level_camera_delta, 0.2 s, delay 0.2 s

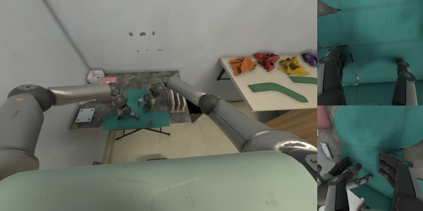R -126 697 452, -57 82 -4, 82 58 6, 40, tips 0 -30 145, 23 28 147, 0 28 146, -23 28 146. L -235 735 372, -1 100 2, 99 1 -11, 126, tips 0 75 145, 23 -74 147, 0 -73 147, -23 -74 147. Camera 753, 0 84 55, 100 0 0

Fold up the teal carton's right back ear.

R538438501500502500501t500500500i500501500m500500500r500500500 L498511495499501499490t500495502i500501501m500500501r500511504
